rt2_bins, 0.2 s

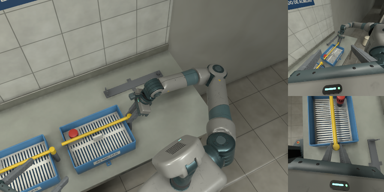R 508 -96 124, 18 42 -89, 92 -39 -1, 25. L 318 347 508, 40 -80 -44, -89 -46 4, 128. Base. Camera -115 301 1454, 43 -34 -84, -59 -81 2

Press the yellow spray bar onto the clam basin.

0 128 129 125 128 128 128 252 128 128 128 128 128 128 0 128 128 128
